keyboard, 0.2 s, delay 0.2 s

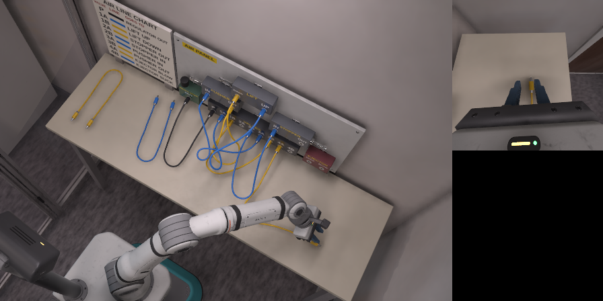R 375 1592 357, 52 82 -23, -41 0 -91, 28. Base. Camera 2536, 4 92 39, 100 -4 0

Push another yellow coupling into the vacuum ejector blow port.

> f3
